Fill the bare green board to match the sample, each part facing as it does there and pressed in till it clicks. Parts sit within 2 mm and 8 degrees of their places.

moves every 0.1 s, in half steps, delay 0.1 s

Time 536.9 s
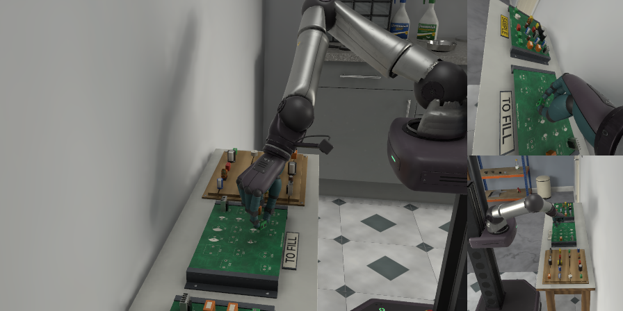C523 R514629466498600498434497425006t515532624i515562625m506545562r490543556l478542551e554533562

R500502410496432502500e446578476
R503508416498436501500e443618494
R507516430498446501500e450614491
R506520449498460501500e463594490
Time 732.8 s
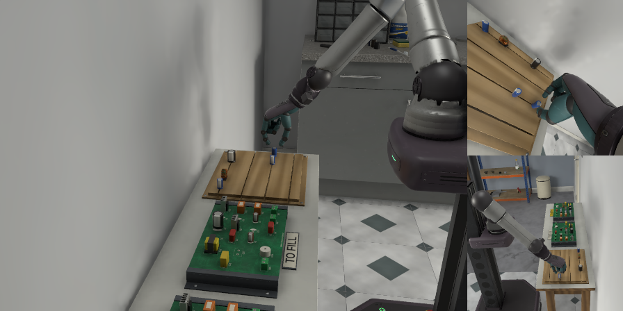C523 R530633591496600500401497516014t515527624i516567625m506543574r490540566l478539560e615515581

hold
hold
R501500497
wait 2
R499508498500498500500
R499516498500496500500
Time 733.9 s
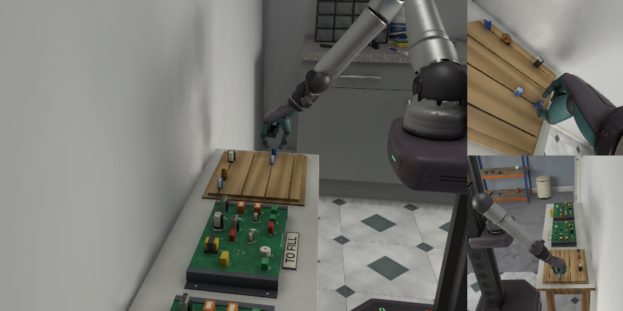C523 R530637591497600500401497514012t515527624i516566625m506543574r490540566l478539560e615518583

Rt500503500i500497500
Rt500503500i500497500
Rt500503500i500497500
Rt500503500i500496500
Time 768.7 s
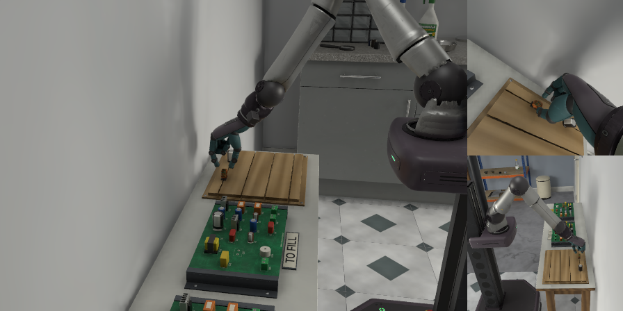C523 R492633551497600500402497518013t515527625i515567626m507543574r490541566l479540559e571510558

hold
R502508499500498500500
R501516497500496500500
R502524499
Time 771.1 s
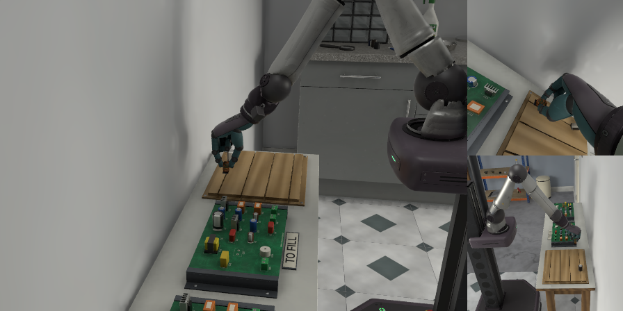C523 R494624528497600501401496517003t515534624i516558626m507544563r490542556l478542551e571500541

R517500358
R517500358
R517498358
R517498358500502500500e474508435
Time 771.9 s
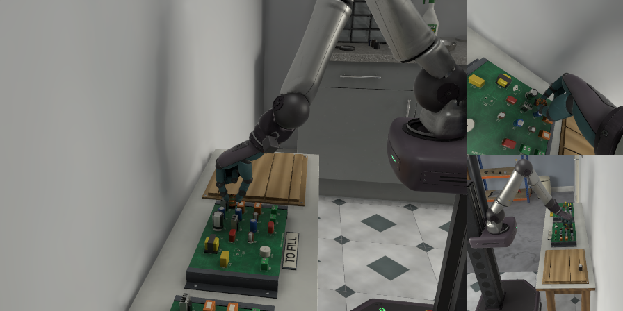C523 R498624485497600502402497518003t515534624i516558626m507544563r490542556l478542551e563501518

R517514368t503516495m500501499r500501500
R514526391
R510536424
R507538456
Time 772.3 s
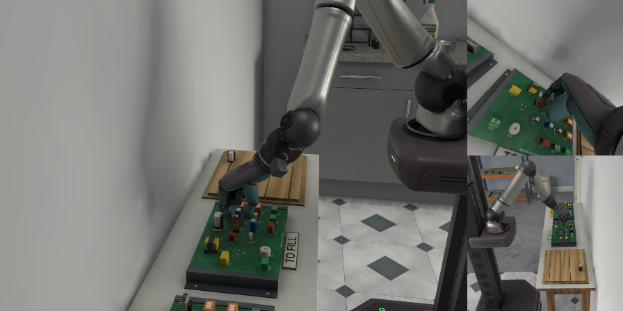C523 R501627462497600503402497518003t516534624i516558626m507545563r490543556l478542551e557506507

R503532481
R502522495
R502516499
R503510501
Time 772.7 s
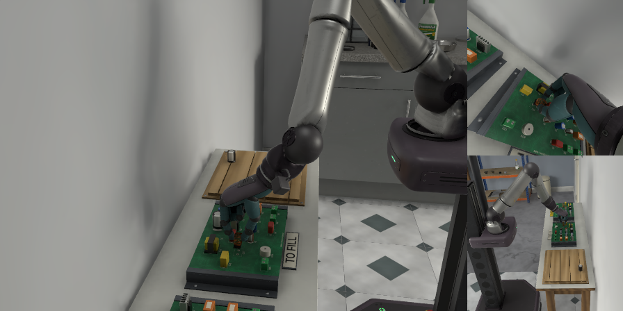C523 R501632458497600503402497518003t516534624i516558626m507545563r490543556l478542551e553510503

R503506501
hold
hold
R501500502
hold
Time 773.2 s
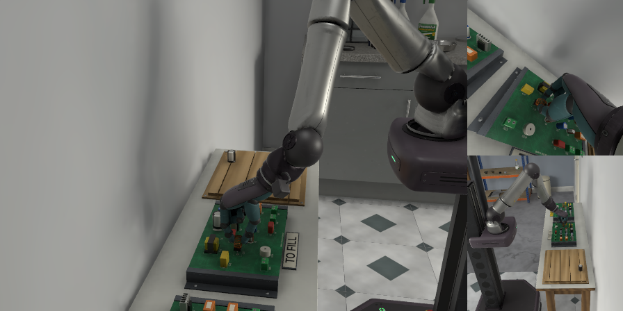C523 R501633458497600503402497518003t516534624i516558626m507545563r490543556l478542551e552511502

hold
hold
hold
R503498501
R503498503
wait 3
R502500504
R503504503500498500500
R503506503
R503510501
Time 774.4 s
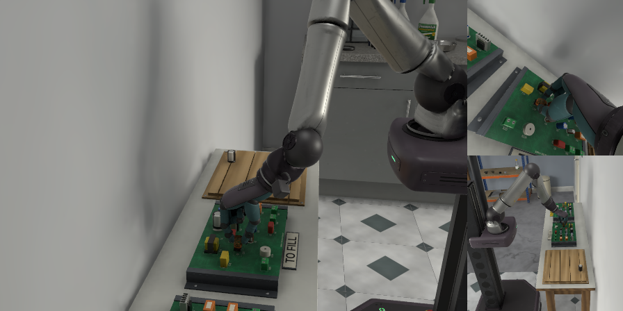C523 R501634458497600503402497518003t516534624i516558626m507545563r490543556l478542551e552511502

R501510502
R501510502
R501506502
R503504501
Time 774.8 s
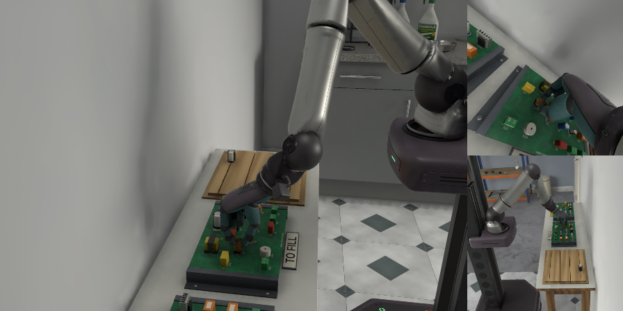C523 R501636458497600503402497517003t516534624i516558626m507545563r490543556l478542551e551513502

R503502501
hold
hold
Rt502508498i501492498
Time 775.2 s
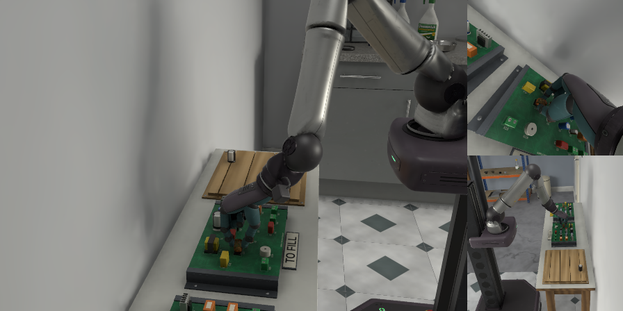C523 R501636458497600503402497518003t516534624i516558626m507545563r490543556l478542551e551513502

Rt500501500i500499500
Rt500498500i500502500
Rt500496500i500504500
Rt500496500
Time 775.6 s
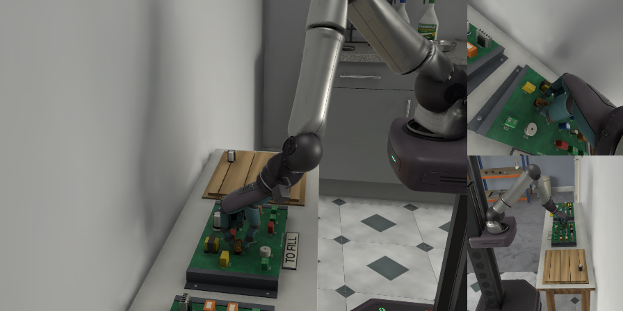C523 R501636458497600503402497518005t516533624i516559626m507545563r490543556l478542551e551513502

hold
Rt499500500i499502500m500498504r500499502l501498502
Rm500499504r500498506l501498505
R501492502i499501499m500499507r500498506l500499504
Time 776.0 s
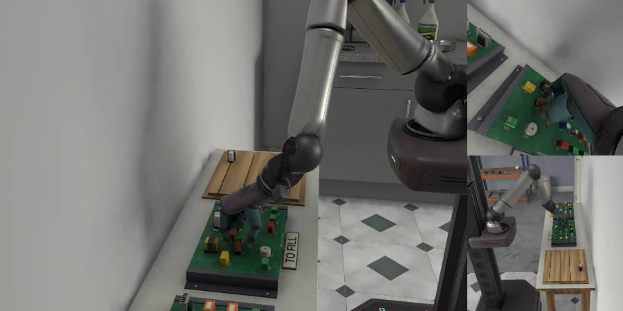C523 R501636458497600503402497518010t516529624i516563626m507545564r490542557l478541551e551513502

R501480502m500500504r500500502l500499502
R502464514r500500502l500500502
R501452539m499500502r500500502
R500452574t500492500i500507500l500500502
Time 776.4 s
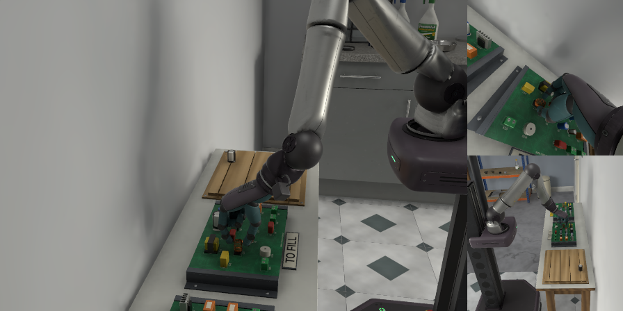C523 R501634459497600503402497517009t515530624i515564625m507544569r490541562l478539556e552511502

R499464607m500500502r500500502l500500502
R497480630m500500502r500500502
R498490641m500500502r500500502
R497496645m500500502l501500501e528478575
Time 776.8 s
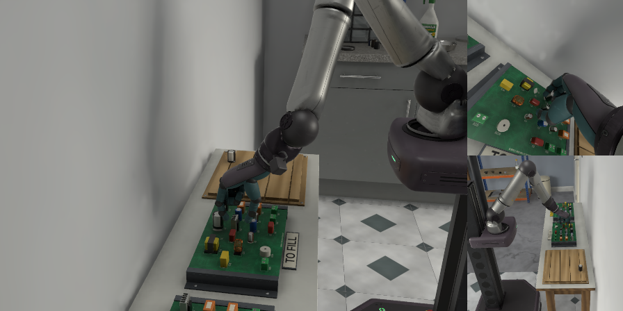C523 R501628473497600503402497518020t515522624i515571625m506544572r490541565l478540558e559504511

R498498647498500501500
R498498647m500500501
R497500645
R498500647
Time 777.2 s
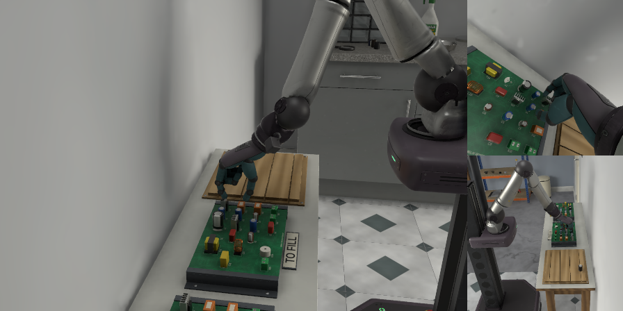C523 R500628496497600502402496517021t515522624i515571625m506543574r490541566l479540559e563501523

R497500645
R498498647
R498498647e535508590
R498498647
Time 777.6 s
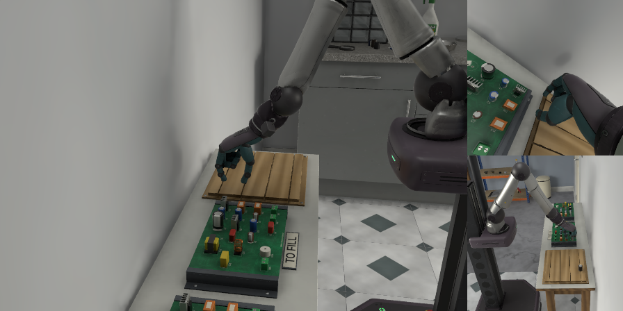C523 R499628519497600502402497517021t515522624i515572625m506543574r490541566l479540559e568500535

R497500645498498501500
R497500645
R497500645
R498498647
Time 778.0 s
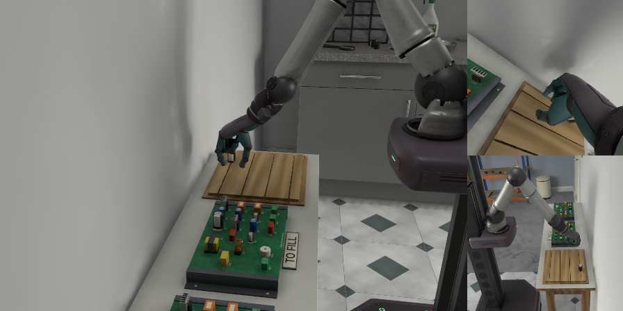C523 R498628543497600501401497517021t515522624i515572625m506543574r490541566l479540559e574503549

R497498645
R498502641
R498508632
R499514607
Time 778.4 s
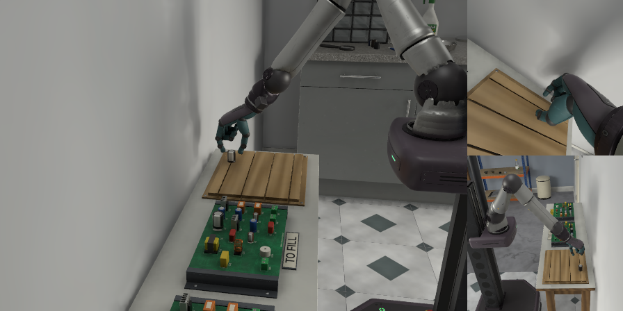C523 R497628566497600501401497516021t515522624i515572625m506543574r490541566l479540559e580507561

R500518576
R501518543
R502514519
hold
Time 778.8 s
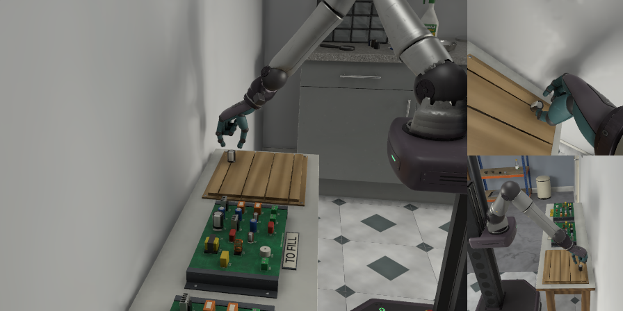C523 R497631580497600501401497516021t515522624i515572625m506543574r490541566l479540559e582512569

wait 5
R501500497
hold
hold
R501508497
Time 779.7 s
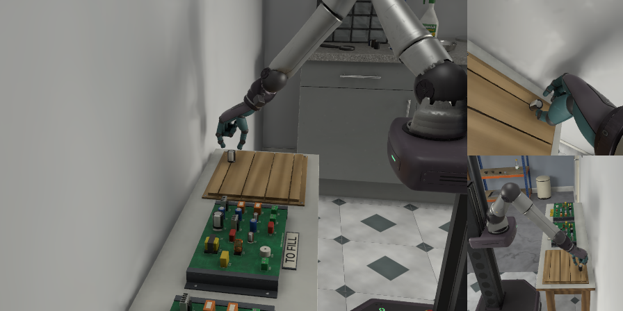C523 R497632581497600501401496516021t515522624i515572625m506543574r490541566l479540559e582513570

R501516497
R501522497
R501522497t500505500i500496500
R502518499
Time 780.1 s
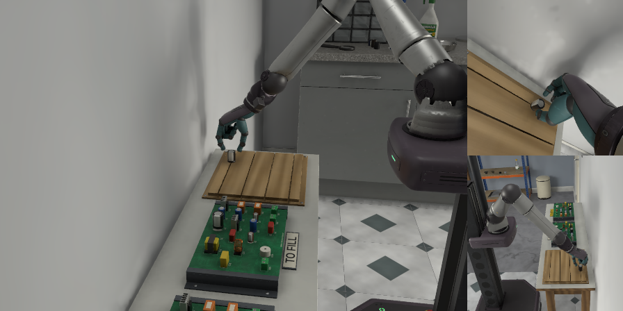C523 R497634581497600501401497516021t515522624i515572625m506543574r490541566l479540559e581515571

R502514499t500505500i500496500
Rt500504500i500496500
Rt500504500i500496500
Rt500504500i500496500
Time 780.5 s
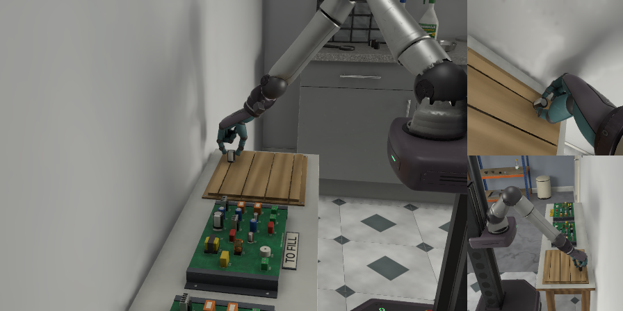C523 R497637581497600501401497516014t515527624i515567625m506543574r490541566l479540559e581517573

Rt500502499i500498499
Rt500507498i500494498m500500499r500500499l500500499
Rt501512497i502489497m500500497r500500497l500500497
R500492500t501514496i502487496
R502480499t501514496i502487496m500500497r500500497l501500497
R502456499i501487496m500500497r500500497
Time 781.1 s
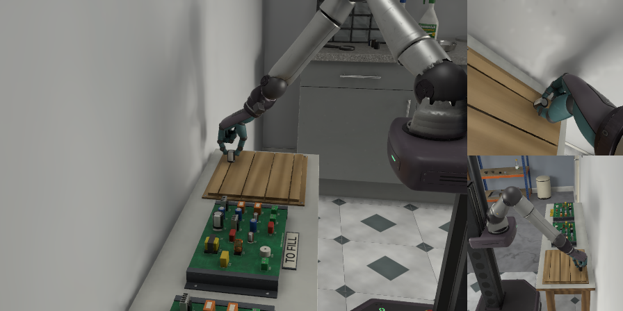C523 R497637581497600501401497516009t515530624i516564625m506544572r490541563l479540557e581517573

R501428497t501514496m500500497l501501498
R499412478m500500497r500500497l500500498
R498412444
R495432408m500500497r500501497l500500498
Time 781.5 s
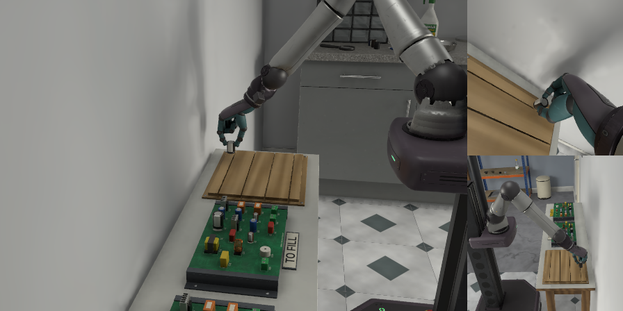C523 R497628580496600501401496517009t515530624i515564625m507544568r490540560l479540554e583510567

R492456381
R492478366m500500497r500501498l500501498
R492490360
R492496360
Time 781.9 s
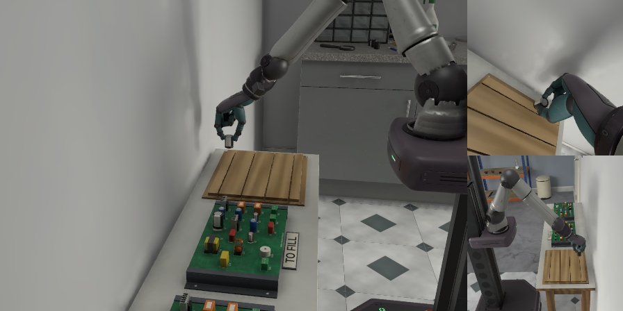C523 R495619564496600501401496516009t515530624i515564625m507544565r490541557l479540552e581501553

R493498357m500501499r499501499l500501499
R493498357e467482399
R493498357e472486395
R493498359501500502500e476490388
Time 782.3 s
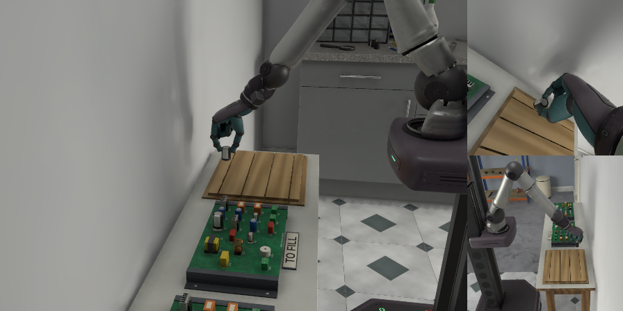C523 R494619541496600501401496516009t515530624i515564625m507545563r490542556l478542551e575497537

R493498357e480494378
R493498357e486498371
R493498357e490504367
R491498358502500499500e499508361
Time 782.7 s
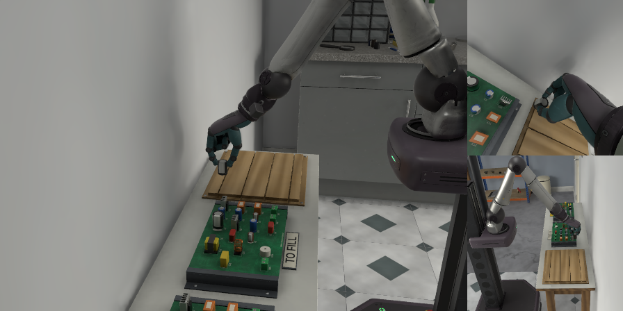C523 R492619518496600501401496517009t515530624i515564625m507545563r490542556l478542551e571495518

R490498356e506512362
R489498354501500502500e508516379
R494500355501500502500
R495510363
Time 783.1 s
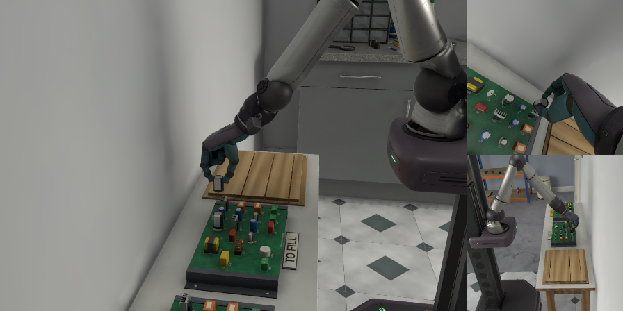C523 R490619495496600502401496517009t515530624i515564625m507545563r490542556l478542551e571497497

R496528375
R497544403
R498552440
R501548471e480534454
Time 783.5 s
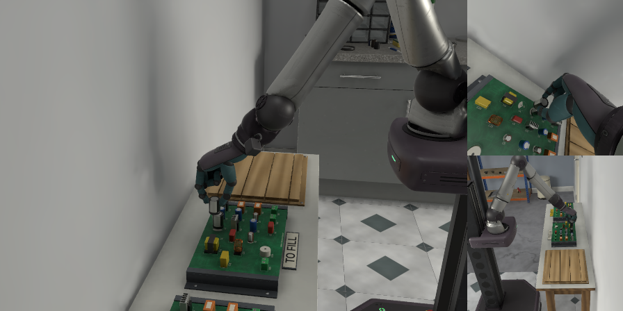C523 R489621477496600503402495517009t515530624i515564625m507545563r490542556l478542551e569501487

R501536493
R502524499
R503516501
R503512501
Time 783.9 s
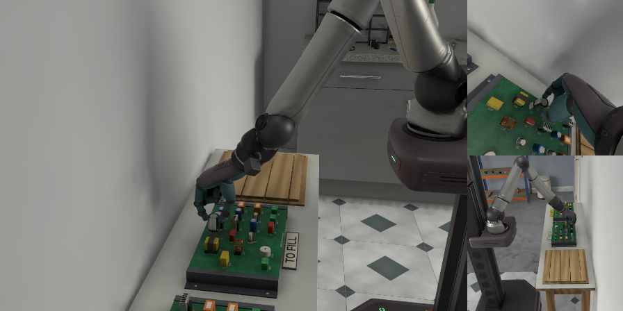C523 R488629471496600503402495517009t515530624i515564625m507545563r490542556l478542551e566506481

hold
R501504502
hold
hold
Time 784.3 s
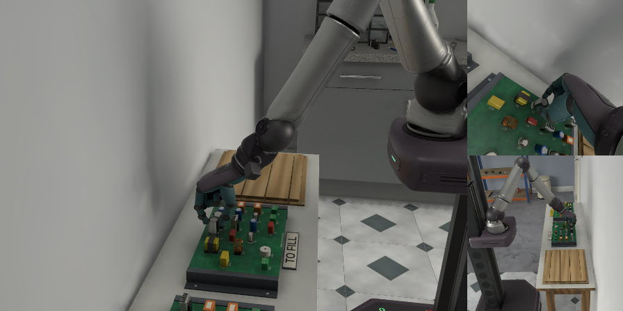C523 R488631471496600502402495517009t515530624i515564625m507545563r490542556l478542551e566507480

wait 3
R503498503
R504498505
hold
hold
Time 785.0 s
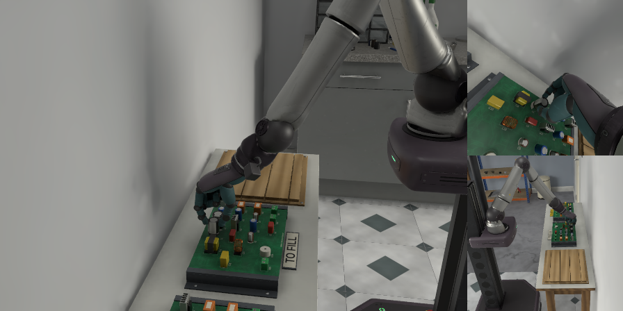C523 R488631471496600503402495517009t515530624i515564625m507545563r490542556l478542551e566507480

hold
R501502502
R503504501
R503506501
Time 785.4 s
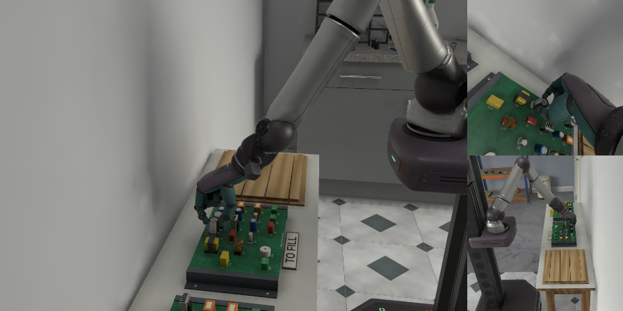C523 R488631471496600502402495517009t515530624i515564625m507545563r490542556l478542551e566507480

R503508501
R503508501
R501506502
R501504502
